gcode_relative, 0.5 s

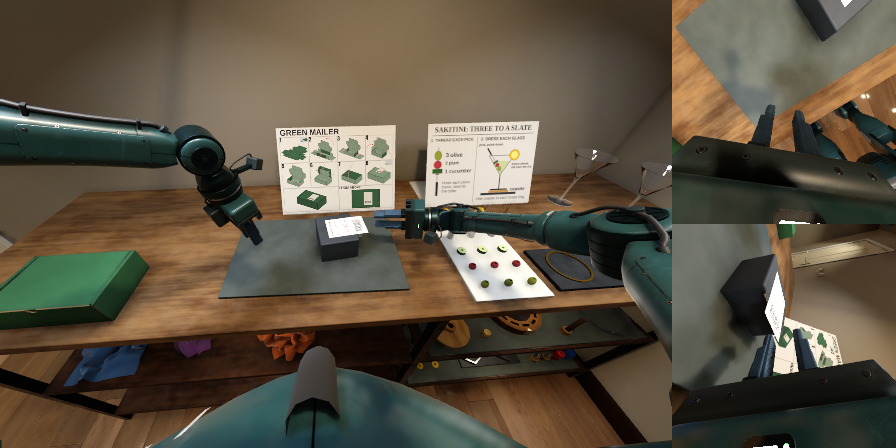R 597 -163 111, 30 94 -18, -3 20 98, 26. L 480 156 182, 12 -12 -99, -72 -69 0, 26. Base. Camera 113 -6 530, 75 -5 -66, -7 -100 0

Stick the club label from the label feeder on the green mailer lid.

T1 G91 G1 X9.9 Y35.6 Z-18.7
